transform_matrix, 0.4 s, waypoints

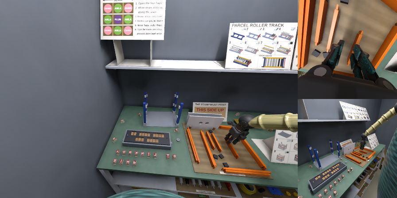R 628 -568 111, 8 -6 -99, 7 -100 6, 30. Base. Camera 137 7 806, 81 8 -58, 10 -100 0
matrix: 0.994 0.067 0.084 0.628 0.072 -0.996 -0.056 -0.568 0.080 0.062 -0.995 0.111; gripper: 0.030
base: 0.000 0.000 0.000

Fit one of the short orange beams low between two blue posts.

matrix: 1.000 0.020 0.001 0.610 0.020 -1.000 0.001 -0.612 0.001 -0.001 -1.000 0.075
base: 0.000 0.000 0.001
